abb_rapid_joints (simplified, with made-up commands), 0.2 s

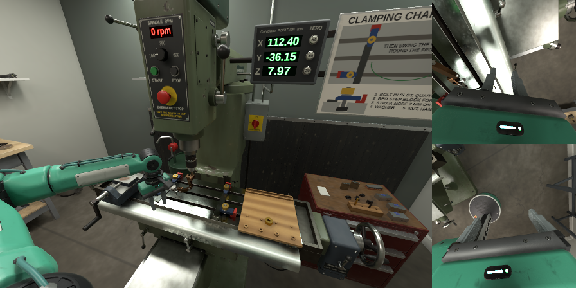R joints 162 71 -124 110 -57 115 -140, 393 -423 380, 0 0 -100, 0 -100 0, 110. L joints 54 92 -57 117 89 -87 100, 424 510 63, 1 1 -100, -96 27 -1, 36. Torso joints 676. Base. Head 32 24. Camera 131 49 552, 77 48 -41, 53 -85 0
T_ROB_R: MoveAbsJ [161.7,70.8,-123.9,110.2,-57.3,115.2,-140.0], v10, fine, tool0;
T_ROB_R: g_MoveTo 110.0;
T_ROB_L: MoveAbsJ [54.1,91.9,-57.1,117.4,88.9,-86.5,100.0], v10, fine, tool0;
T_ROB_L: g_MoveTo 35.6;
Set_torso [676.0];
Set_base [0.0,0.0,0.0];
Set_head [32.0,23.9];

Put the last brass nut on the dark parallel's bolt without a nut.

T_ROB_R: MoveAbsJ [161.7,70.9,-123.9,110.3,-57.2,115.3,-140.0], v10, fine, tool0;
T_ROB_L: MoveAbsJ [54.9,84.2,-55.3,120.9,86.5,-91.3,109.8], v400, fine, tool0;
Set_base [-0.1,0.2,0.0];
